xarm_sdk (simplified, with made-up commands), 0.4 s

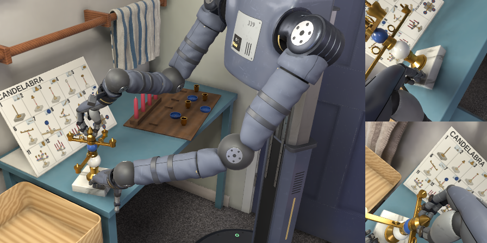R 547 -187 212, 1 1 -100, 66 -75 0, 12, tips 14 32 124, 23 58 125, 6 60 125, -10 43 56, -22 41 51. L 527 -67 32, 13 -15 -98, -14 98 -17, 96, tips 15 12 123, 21 -106 124, 4 -107 125, -13 -107 122, -28 -104 102. Base. Camera 735 935 882, -36 -79 -49, -91 40 3
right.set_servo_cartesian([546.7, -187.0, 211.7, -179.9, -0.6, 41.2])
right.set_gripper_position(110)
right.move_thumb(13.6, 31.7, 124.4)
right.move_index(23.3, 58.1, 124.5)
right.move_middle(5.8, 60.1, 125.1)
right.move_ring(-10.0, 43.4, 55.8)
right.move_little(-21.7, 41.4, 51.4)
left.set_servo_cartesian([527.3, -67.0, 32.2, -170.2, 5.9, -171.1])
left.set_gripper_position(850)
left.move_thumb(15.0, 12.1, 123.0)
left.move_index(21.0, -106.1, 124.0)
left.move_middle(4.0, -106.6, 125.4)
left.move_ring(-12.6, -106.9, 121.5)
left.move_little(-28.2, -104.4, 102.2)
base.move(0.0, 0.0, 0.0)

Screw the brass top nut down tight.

right.set_servo_cartesian([548.1, -186.7, 211.5, -180.1, -0.1, 45.7])
right.set_gripper_position(93)
right.move_index(23.4, 58.1, 124.5)
right.move_ring(-10.1, 43.7, 55.5)
right.move_little(-21.3, 41.1, 51.7)
left.set_servo_cartesian([526.3, -66.4, 28.6, -171.0, 5.6, -171.3])
left.move_thumb(15.0, 12.0, 123.1)
left.move_index(21.1, -105.7, 124.2)
left.move_middle(4.7, -104.1, 126.3)
base.move(0.1, -0.1, 0.0)
